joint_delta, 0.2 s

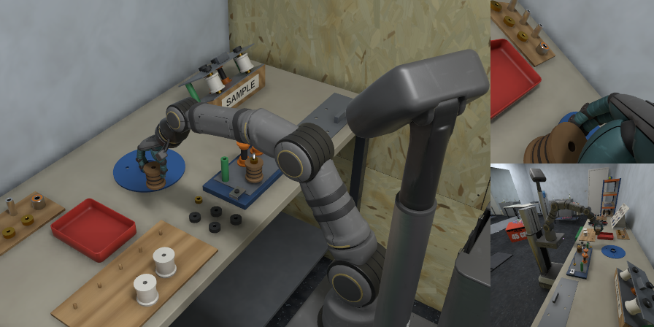R joints 2 25 -2 79 6 39 -9, 616 -17 141, 0 -1 -100, 100 2 0, 36, tips 12 13 104, 20 62 105, 6 61 105. Torso joints 480. Base. Camera -225 753 1012, 47 -64 -61, -81 -58 -2

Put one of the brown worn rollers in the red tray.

R418576506420465497562485t501514498i499493499m500494498 B500500500
